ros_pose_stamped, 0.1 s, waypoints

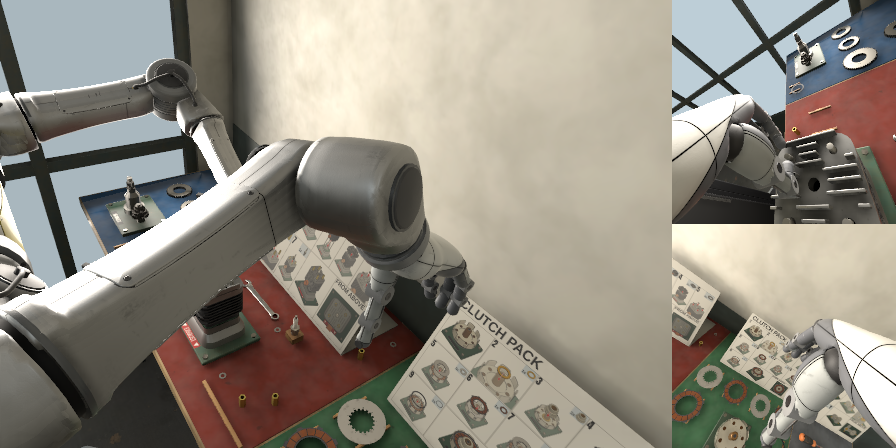R 474 -512 1373, 0 0 -100, 100 0 0, 104, tips 9 -10 133, 25 112 135, 7 113 135, -11 113 131. L 429 44 1027, -1 2 -100, 35 -94 -3, 9, tips 17 -33 122, 18 -69 123, 7 -47 76, -11 -44 68. Base. Camera 155 -748 1757, 53 62 -58, 80 -59 11
right_pose: {position: {x: 0.4736, y: -0.5121, z: 1.3735}, orientation: {x: -0.707, y: -0.707, z: 0.000, w: 0.002}}
right_gripper: {position: 0.1037}
right_thumb: {thumb_x: 0.0088, thumb_y: -0.0100, thumb_z: 0.1331}
right_index: {index_x: 0.0249, index_y: 0.1123, index_z: 0.1349}
right_middle: {middle_x: 0.0065, middle_y: 0.1127, middle_z: 0.1353}
right_ring: {ring_x: -0.0114, ring_y: 0.1131, ring_z: 0.1313}
left_pose: {position: {x: 0.4288, y: 0.0439, z: 1.0270}, orientation: {x: -0.984, y: -0.176, z: 0.001, w: 0.013}}
left_gripper: {position: 0.0093}
left_thumb: {thumb_x: 0.0167, thumb_y: -0.0327, thumb_z: 0.1221}
left_index: {index_x: 0.0182, index_y: -0.0692, index_z: 0.1232}
left_middle: {middle_x: 0.0070, middle_y: -0.0473, middle_z: 0.0756}
left_ring: {ring_x: -0.0107, ring_y: -0.0441, ring_z: 0.0677}
base: {forward: 0.0000, left: 0.0000, turn_left: 0.000}

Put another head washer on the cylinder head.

right_pose: {position: {x: 0.4735, y: -0.5119, z: 1.3736}, orientation: {x: -0.707, y: -0.707, z: 0.000, w: 0.001}}
left_pose: {position: {x: 0.4291, y: 0.0440, z: 1.0275}, orientation: {x: -0.984, y: -0.178, z: 0.001, w: 0.013}}
left_gripper: {position: 0.0144}
left_thumb: {thumb_x: 0.0168, thumb_y: -0.0297, thumb_z: 0.1221}
left_index: {index_x: 0.0174, index_y: -0.0739, index_z: 0.1234}
left_middle: {middle_x: 0.0069, middle_y: -0.0473, middle_z: 0.0796}
left_ring: {ring_x: -0.0107, ring_y: -0.0439, ring_z: 0.0714}
base: {forward: -0.0005, left: -0.0007, turn_left: -0.001}
